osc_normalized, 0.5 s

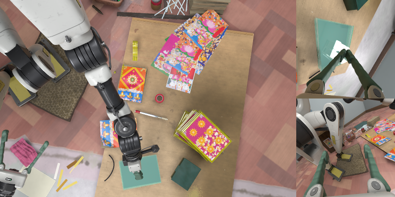R 345 -81 305, -61 78 -14, 77 53 -36, 124. L 718 136 100, 57 -29 -76, 68 -35 65, 0. Camera 583 293 1138, -11 8 -99, 60 80 0

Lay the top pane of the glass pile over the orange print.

[0.000, 0.000, 0.000, 0.000, 0.000, 0.000, -1.00, -0.003, 0.004, -0.091, 0.000, 0.000, 0.000, 1.00]
